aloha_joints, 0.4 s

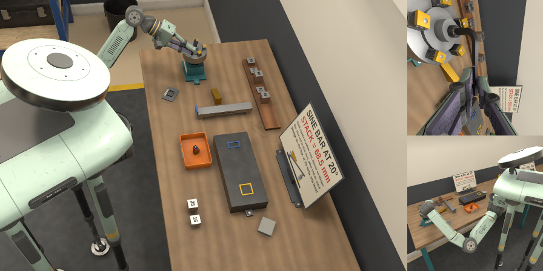R joints -83 69 47 100 70 85 122, 706 208 188, 58 -65 -49, 32 -37 87, 7. Torso joints 607. Base. Camera -77 -749 1329, 40 43 -81, 78 -62 6
[-1.443, 1.200, 0.815, 1.746, 1.215, 1.488, 2.138, 0.06, 0.607, 0.000, 0.000, 0.000]

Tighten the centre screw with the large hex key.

[-1.350, 1.263, 0.785, 1.485, 1.055, 1.717, 2.412, 0.00, 0.607, 0.000, 0.000, 0.000]
